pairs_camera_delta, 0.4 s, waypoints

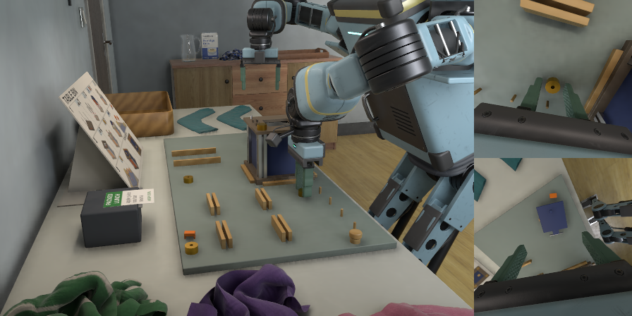R 77 -236 1469, 2 95 32, 99 2 -11, 98. L 159 71 1070, 2 95 33, -20 -32 93, 38. Base. Camera 449, -2 -95 -32

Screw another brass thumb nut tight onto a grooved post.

R: position x=+0 y=+0 z=+0 | L: position x=+0 y=+4 z=+1 rotation rx=-0.5 ry=+0.0 rz=+0.0 | base forward=+0 left=+0 turn_left=+0.0
